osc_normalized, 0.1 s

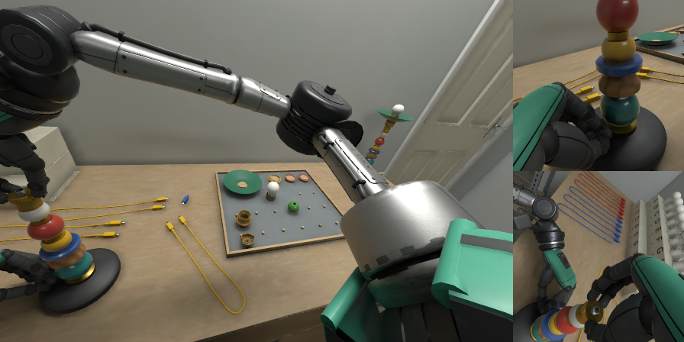R 526 46 255, 1 -1 -100, 54 84 0, 19, tips 12 28 124, 24 63 125, 6 63 125, -10 43 56, -22 42 51. L 528 93 40, -20 -58 -79, -73 62 -27, 0, tips 14 -42 124, 22 -52 126, 4 -52 124, -12 -48 120, -28 -53 109. Base. Head -41 24. Camera 171 -61 474, 58 -60 -55, -64 -76 15

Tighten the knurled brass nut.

[0.004, -0.003, -0.002, 0.000, 0.000, -0.229, 0.90, 0.000, 0.000, 0.000, 0.000, 0.000, 0.000, 0.000, 0.000, 0.000, 0.000, 0.000, 0.000, 0.000, 0.000, 0.000, 0.000, 0.000, 0.000, 0.000, 0.000, 0.000, 1.00, 0.000, 0.000, 0.000, 0.000, 0.000, 0.000, 0.000, 0.000, 0.000, 0.000, 0.000, 0.000, 0.000, 0.000, 0.000, 0.000, 0.000, 0.000, 0.000, 0.000]
